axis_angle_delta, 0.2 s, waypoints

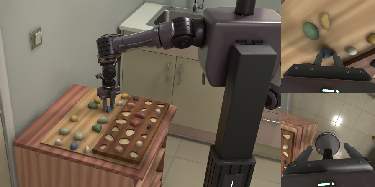R 373 -44 983, 0 0 -100, 0 -100 0, 110. L 384 494 830, 0 0 -100, 50 -87 0, 33. Base. Camera -1308 551 1915, 85 -11 -51, -10 -99 5

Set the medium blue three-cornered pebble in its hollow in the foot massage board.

left position: -0.2 0.0 1.7; rotation: -0.13 0.14 0.98 0.5; gripper: 2.7
base: 0.0 0.0 0.0
